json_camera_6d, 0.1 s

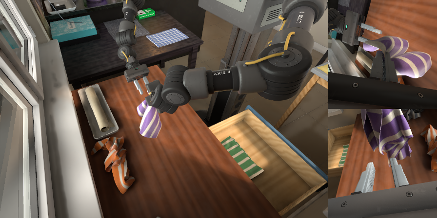R -89 -90 874, 45 88 -15, -87 38 -32, 32. L -42 -57 740, -23 -13 97, 41 89 22, 2. Camera 1606, -1 -65 -76
{"right": {"position": [-0.089, -0.090, 0.874], "rotation": [0.227, -0.272, -0.935, -0.866, 0.384, -0.322], "gripper": 0.032}, "left": {"position": [-0.042, -0.057, 0.740], "rotation": [0.883, -0.446, 0.145, 0.411, 0.885, 0.218], "gripper": 0.002}}

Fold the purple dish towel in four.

{"right": {"position": [-0.089, -0.090, 0.874], "rotation": [0.227, -0.272, -0.935, -0.866, 0.384, -0.322], "gripper": 0.032}, "left": {"position": [-0.041, -0.057, 0.740], "rotation": [0.884, -0.445, 0.145, 0.411, 0.885, 0.218], "gripper": 0.004}}
